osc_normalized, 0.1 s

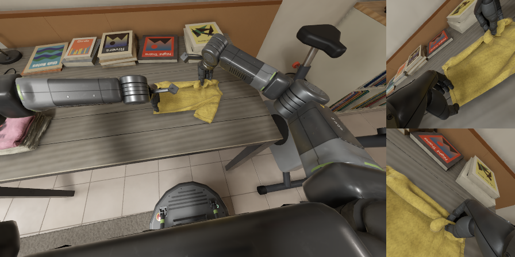R 662 -152 780, -13 0 -99, 99 0 -13, 0, tips 15 40 125, 21 54 127, 2 50 126, -13 47 122, -28 49 109. L 542 72 787, 1 0 -100, -100 0 -1, 37, tips 15 -21 124, 21 -73 126, 4 -73 125, -12 -74 122, -27 -76 109. Base. Head -9 52. Camera 163 -26 1243, 46 -8 -88, -15 -99 2

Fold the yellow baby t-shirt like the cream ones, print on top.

[-0.005, 0.003, 0.019, -0.005, 0.050, -0.001, 1.00, 0.000, 0.000, 0.000, 0.000, 0.000, 0.000, 0.000, 0.000, 0.000, 0.000, 0.000, 0.000, 0.000, 0.000, 0.000, 0.000, 0.000, 0.000, 0.000, 0.000, 0.000, 0.22, 0.000, 0.000, 0.000, 0.000, 0.000, 0.000, 0.000, 0.000, 0.000, 0.000, 0.000, 0.000, 0.000, 0.000, 0.000, 0.000, 0.000, 0.000, 0.000, 0.000]
